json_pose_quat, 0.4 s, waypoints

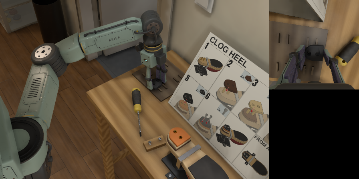R 726 228 832, 3 -18 -98, -94 -35 3, 51. Base. Camera 319 -461 1691, 28 60 -75, 91 -42 0
{"arm": {"position": [0.726, 0.228, 0.832], "rotation": [0.066, 0.818, -0.567, 0.064], "gripper": 0.051}, "base": [0.000, 0.000, 0.000]}

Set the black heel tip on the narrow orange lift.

{"arm": {"position": [0.707, 0.156, 0.920], "rotation": [-0.041, 0.901, -0.421, 0.099], "gripper": 0.045}}
